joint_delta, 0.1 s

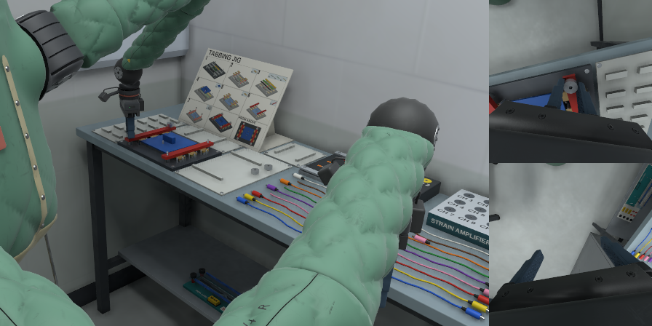R joints 82 30 -79 106 -95 98 -104, 721 -6 1072, 0 0 -100, 0 100 0, 110. L joints 127 57 100 104 -102 -46 -123, -19 910 872, 0 0 -100, -52 86 0, 25. Torso joints 723. Base. Camera 637 -671 1500, -15 91 -39, 98 19 5

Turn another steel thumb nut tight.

L535504488500480521258515 B500500500
